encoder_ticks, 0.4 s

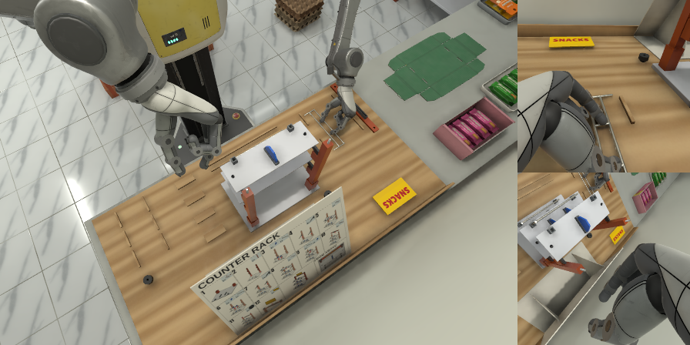R joints 138 69 -111 114 117 -56 -38, 609 -190 1284, 46 -39 -80, 6 91 -41, 14, tips 15 30 134, 17 72 135, 7 47 81, -11 43 71. L joints 14 79 -61 113 -2 -6 117, 496 312 810, 0 -62 -79, -100 -3 3, 29, tips 13 -18 134, 17 -80 135, 7 -48 68, -11 -46 60. Torso joints 733. Base. Camera 832 -191 1701, -33 19 -92, 54 84 -2
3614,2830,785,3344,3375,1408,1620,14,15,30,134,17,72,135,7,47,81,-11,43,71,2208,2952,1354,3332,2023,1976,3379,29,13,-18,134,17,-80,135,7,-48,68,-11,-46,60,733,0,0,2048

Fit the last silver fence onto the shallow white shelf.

3614,2831,785,3344,3375,1408,1620,13,15,30,134,16,71,135,7,47,81,-11,43,71,2226,2997,1353,3377,2024,1968,3373,14,13,-26,133,18,-72,134,7,-48,68,-11,-46,60,733,0,0,2048
